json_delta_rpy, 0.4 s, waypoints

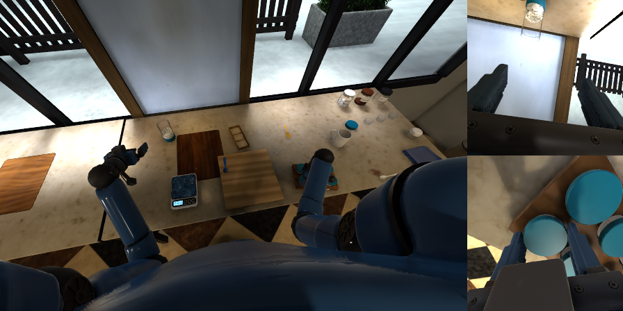R 409 -460 56, 0 0 -100, 71 -71 0, 56. L 576 330 312, 85 0 -53, 0 100 0, 94. Base. Head -10 57. Camera 99 -12 894, 53 -10 -84, -18 -98 0

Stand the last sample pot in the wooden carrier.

{"right": {"position": {"x": 0.1, "y": 0.1, "z": -1.2}, "grip": 0.73}, "left": {"position": {"x": 0.1, "y": -0.1, "z": 0.0}}, "head": {"pan": 0.0, "tilt": -0.1}}
